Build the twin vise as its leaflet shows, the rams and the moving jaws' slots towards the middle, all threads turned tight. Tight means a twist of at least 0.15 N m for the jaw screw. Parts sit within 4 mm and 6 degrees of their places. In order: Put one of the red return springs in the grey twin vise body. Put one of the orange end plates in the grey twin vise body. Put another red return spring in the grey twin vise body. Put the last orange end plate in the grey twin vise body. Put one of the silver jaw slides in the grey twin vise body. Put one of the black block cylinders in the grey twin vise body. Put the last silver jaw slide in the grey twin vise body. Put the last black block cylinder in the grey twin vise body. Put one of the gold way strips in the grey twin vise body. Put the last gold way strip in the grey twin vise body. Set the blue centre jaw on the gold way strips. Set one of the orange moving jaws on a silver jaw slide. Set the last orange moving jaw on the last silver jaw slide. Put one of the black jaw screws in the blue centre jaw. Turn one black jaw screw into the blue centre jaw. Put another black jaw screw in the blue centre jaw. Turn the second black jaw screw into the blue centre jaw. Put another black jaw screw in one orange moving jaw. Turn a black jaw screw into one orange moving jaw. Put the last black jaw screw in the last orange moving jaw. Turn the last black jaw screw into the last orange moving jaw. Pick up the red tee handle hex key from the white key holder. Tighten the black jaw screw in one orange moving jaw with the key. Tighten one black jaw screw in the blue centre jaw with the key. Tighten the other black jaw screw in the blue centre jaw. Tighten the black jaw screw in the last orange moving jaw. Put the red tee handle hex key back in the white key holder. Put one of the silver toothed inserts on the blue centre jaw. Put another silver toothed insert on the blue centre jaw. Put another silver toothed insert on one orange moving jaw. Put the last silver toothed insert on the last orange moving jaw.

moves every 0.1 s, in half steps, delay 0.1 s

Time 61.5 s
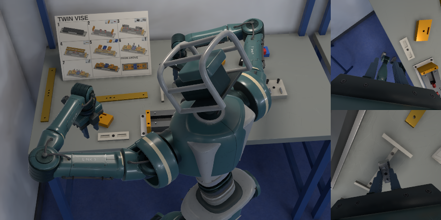C549 R505837583500600500412500547019e578766583 L422814494500600501562500578039e404757421

R487490437500404500500e482494501
R487488437498404501500e482492501
R487490437498402501500
R487490435498402501500
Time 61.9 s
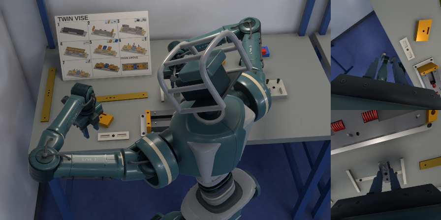C549 R502835569500600500403500475019e574765583 L422814494500600500562500578039e404757421

R486490433500404500500
R485490429500402500500
R485490428498402501500e458490499
R483488422498404501500e449490497
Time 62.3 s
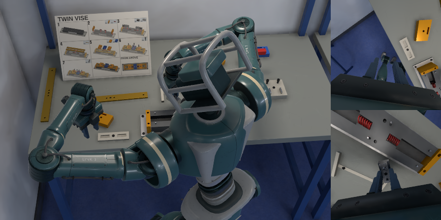C549 R499833554500600501445501416019e567764583 L422814494500600501562500578039e404757421

R484490419498406501500e447490496
R486502427498420501500
R489510445500440500500
R494512469500468500500
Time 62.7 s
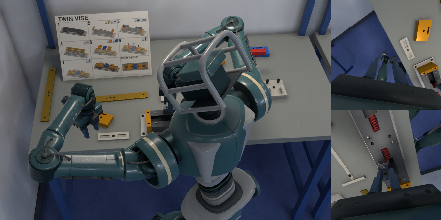C549 R496834539500600501502501400019e556764582 L422814493500600500562500578039e404757421

R497508490
hold
R500500500500500500500
R500498500
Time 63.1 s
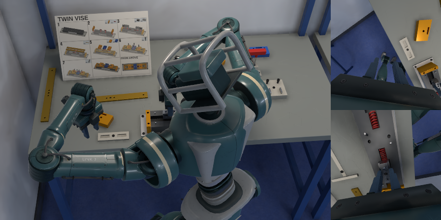C549 R496835538500600500506500400019e554765582 L422814494500600501562500578039e404757421

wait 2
R498500499498500501500
R495502497
R495504497498500501500
R498508499
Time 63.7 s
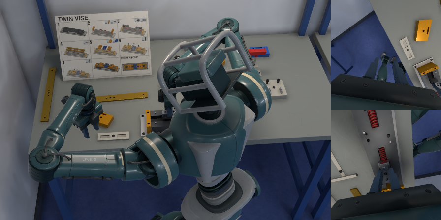C549 R495836537499600499506499400019e554765582 L422814494500600501562500578039e404757421

R500510500
R500508500
R500508500
R500510500
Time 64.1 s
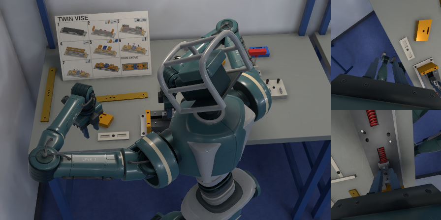C549 R495838537499600499506499400019e553767582 L422814494500600501562500578039e404757421

R502510499
R502510499
R500508500
R500508500
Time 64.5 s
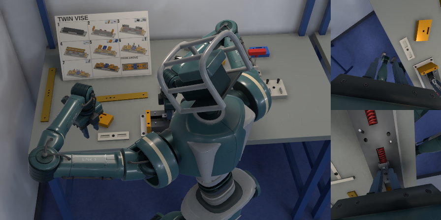C549 R495841537499600499506499400019e553768582 L422814494500600501562500578039e404757421

R500510500
R499508498
hold
R500502500
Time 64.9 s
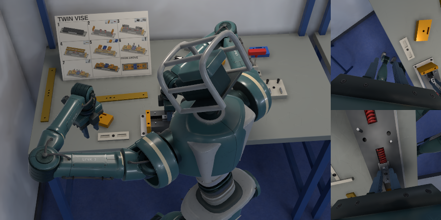C549 R495843537499600499506499400019e553769582 L422814493500600501562500578039e404757421

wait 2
R500502500500500500513
R500500500
R500496500
R500490500
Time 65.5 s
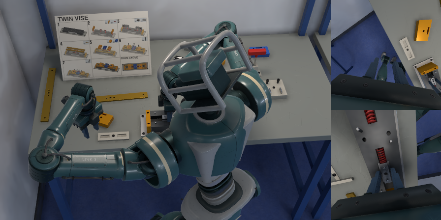C549 R495843537499600499506499400032e553769582 L422814494500600501562500578039e404757421

R501466502
R503444510500508500500
R507450548500542500500e544472503
R512472590500576500500e568482504
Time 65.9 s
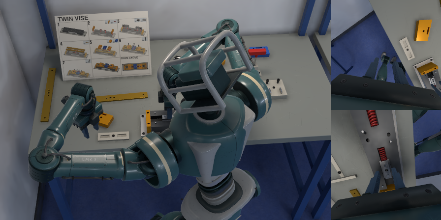C549 R495834539499600499500499400032e558764583 L422814493500600501562500578039e404757421

R513494608500594500500e569496504
R512506606500598500500e556504501
R512512598499600498500
R513512594499600498500
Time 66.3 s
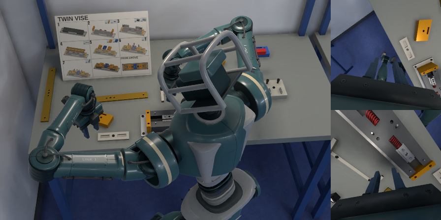C549 R498833562499600499435499424032e571765583 L422814493500600501562500578039e404757421

R512512590501600498500
R511512588502600499500
R510512584502600499500e510502499
R512510584502602499500e508502500
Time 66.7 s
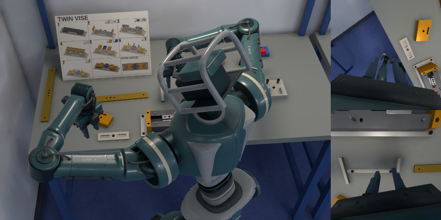C549 R500835581499600499401499489032e575767583 L422814494500600501562500578039e404757421

R510510584502600499500e500500500
R511512586501600498500
R511510586502600499500
R511510588502600499500
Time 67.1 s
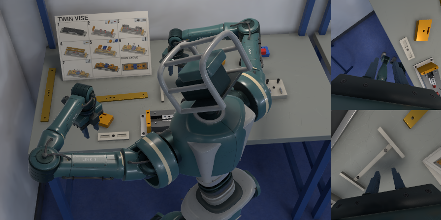C549 R502837598500600500415500553032e575767583 L422814493500600501562500578039e404757421

R512512592502600499500
R512512596502600499500
R513514602502600499500
R514516604502594499500
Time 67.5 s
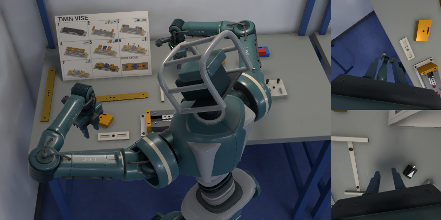C549 R505840620500600499485501599032e568771584 L422814494500600501562500578039e404757421

R511522586502574499500
R506526561502550499500
R502518531502526499500
hold
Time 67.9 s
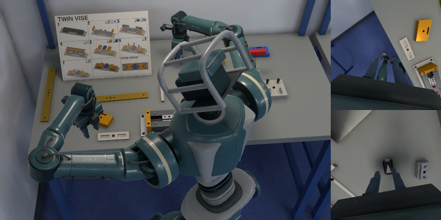C549 R508845637500600499534501594032e558776584 L422814494500600501562500578039e404757421

R498500501
hold
hold
R498502499500500500500
R496506499498502501500
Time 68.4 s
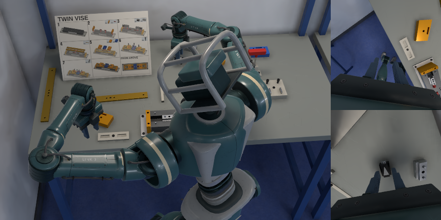C549 R507845637500600500535500594032e558776584 L422814494500600501562500578039e404757421

R498510499
R500514500
R501512502
R500510500
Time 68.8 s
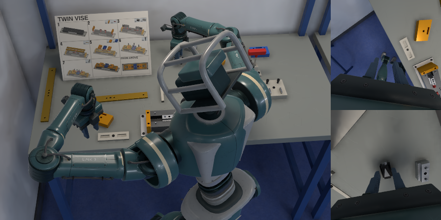C549 R507847637500600499536501593032e557778583 L422814493500600501562500578039e404757421

hold
hold
R500500500
hold
R500500500500500500477
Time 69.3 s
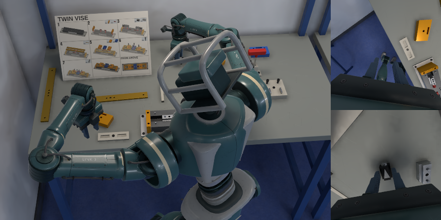C549 R507848637500600499536501593032e557778583 L422814493500600501562500578039e404757421

hold
hold
hold
R499496498500498500500
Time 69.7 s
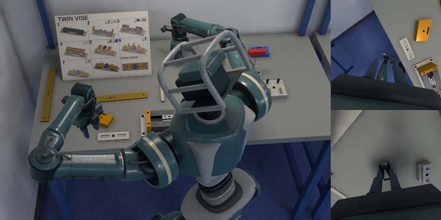C549 R507848637500600499536501593019e557778583 L422814493500600501562500578039e404757421

R497474490500488500500
R493452475500474500500e519460503
R483452438500446500500e540454502
R474466405498420501500
